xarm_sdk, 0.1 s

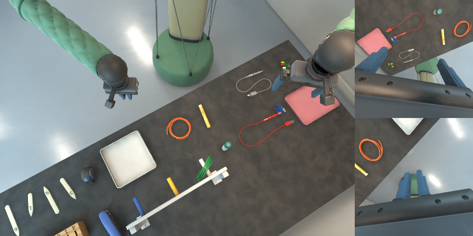R 815 -85 1062, 0 -1 -100, 15 -99 1, 14. L 762 469 1242, 0 0 -100, 0 -100 0, 110. Camera 1116 176 1896, -29 -6 -96, -19 98 0
right.set_servo_cartesian([815.4, -84.9, 1062.5, 179.7, 0.3, 8.9])
right.set_gripper_position(111)
left.set_servo_cartesian([761.9, 468.8, 1241.6, 180.0, 0.2, 0.1])
left.set_gripper_position(850)

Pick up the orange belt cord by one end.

right.set_servo_cartesian([830.9, -42.0, 1031.9, 180.1, -0.1, 10.4])
left.set_servo_cartesian([762.5, 468.8, 1243.0, 180.0, 0.0, 0.0])
